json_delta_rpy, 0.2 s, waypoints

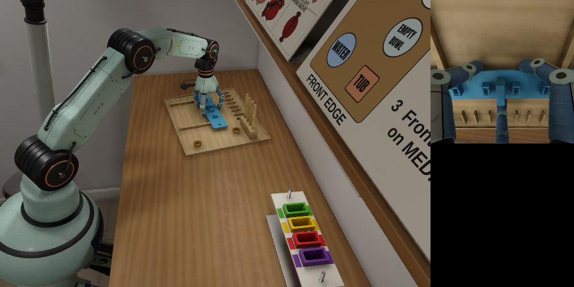R 433 431 25, 0 0 -100, 34 94 0, 68, tips 0 -40 146, 34 16 146, -43 24 146. Base. Camera 319 -726 756, 10 78 -62, 99 -13 0

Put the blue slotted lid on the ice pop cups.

{"arm": {"position": {"x": 0.0, "y": 0.0, "z": 0.2}, "grip": 0.38, "thumb": {"thumb_x": 0.0, "thumb_y": 6.2, "thumb_z": -1.1}, "index": {"index_x": -11.2, "index_y": -1.1, "index_z": -2.0}, "middle": {"middle_x": 14.9, "middle_y": -8.1, "middle_z": -1.8}}}
